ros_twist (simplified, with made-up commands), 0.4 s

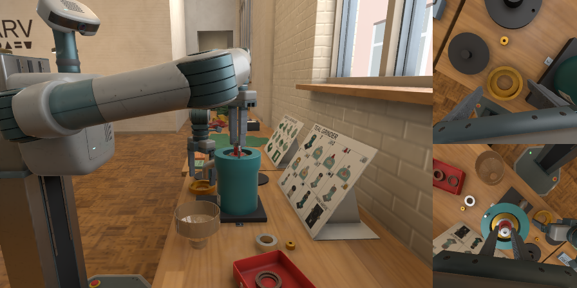R 571 8 248, 0 0 -100, -55 83 0, 34. L 438 185 55, 0 0 -100, 65 -76 0, 126. Base. Camera 508 -823 449, -1 97 -24, 100 0 -2

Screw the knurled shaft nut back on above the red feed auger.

right_twist: {linear: {x: 0.001, y: 0.001, z: 0.001}, angular: {x: 0.00, y: 0.00, z: 0.81}}
right_gripper: {position: 0.034}
left_twist: {linear: {x: 0.000, y: 0.000, z: 0.000}, angular: {x: 0.00, y: 0.00, z: 0.00}}
left_gripper: {position: 0.126}
cmd_vel: {linear: {x: 0.000, y: 0.000}, angular: {z: 0.000}}
